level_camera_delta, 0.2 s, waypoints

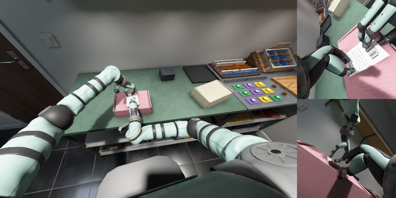R -92 488 369, -13 57 81, 1 -82 57, 22, tips 12 20 104, 18 54 106, 3 54 105. L -118 497 451, -17 99 0, -89 -15 -43, 23, tips 13 -21 104, 18 -55 104, 3 -57 105. Base. Head -14 47. Camera 592, 1 77 64, 100 -1 0

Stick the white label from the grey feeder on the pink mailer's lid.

R501497489500500500500t502500499i500500500m500500500 L498503500500500501502t500500500i500495502m500499500 B500500500
